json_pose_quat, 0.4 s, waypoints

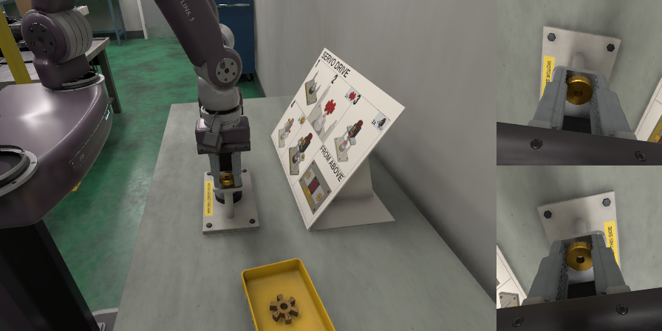R 387 -60 118, 0 0 -100, -100 4 0, 28. L 391 96 119, -1 0 -100, 100 -4 -1, 28. Base. Camera 379 -579 489, 8 83 -55, 99 -12 -4
{"right": {"position": [0.387, -0.060, 0.118], "rotation": [0.003, 0.692, -0.722, -0.001], "gripper": 0.028}, "left": {"position": [0.391, 0.096, 0.119], "rotation": [0.003, -0.720, -0.694, 0.000], "gripper": 0.028}, "base": [0.000, 0.000, 0.000]}

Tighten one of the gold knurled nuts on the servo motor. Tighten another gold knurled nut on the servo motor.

{"right": {"position": [0.383, -0.057, 0.119], "rotation": [0.005, 0.335, -0.942, 0.000], "gripper": 0.000}, "left": {"position": [0.395, 0.094, 0.119], "rotation": [0.003, -0.942, -0.336, 0.000], "gripper": 0.000}}
